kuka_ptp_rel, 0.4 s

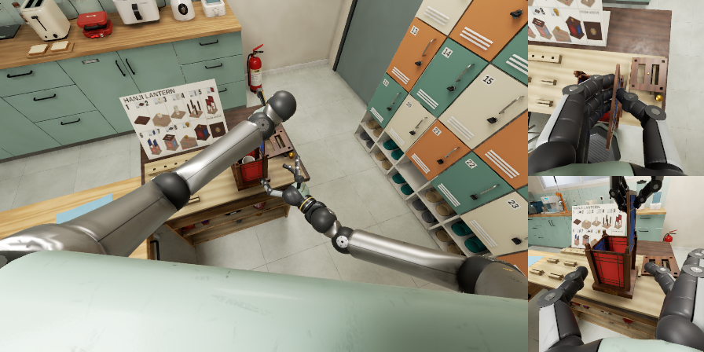R joints 26 40 -84 100 31 -3 129, 522 3 217, 73 67 -14, 68 -74 1, 85, tips 0 -52 145, 23 100 131, 0 50 147, -23 100 131. L joints 42 7 -51 82 8 -99 150, 679 79 291, 47 33 -82, 46 -88 -10, 0, tips 0 8 145, 23 -8 146, 0 -8 147, -23 -8 147. Torso joints 919. Base. Head 6 58. Camera 124 6 850, 52 5 -85, 10 -100 0

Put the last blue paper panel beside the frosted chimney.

R: GRIP(85.2)
L: PTP_REL {A1 -1.18, A2 -0.63, A3 -2.21, A4 -4.42, A5 1.31, A6 4.73, A7 1.25}
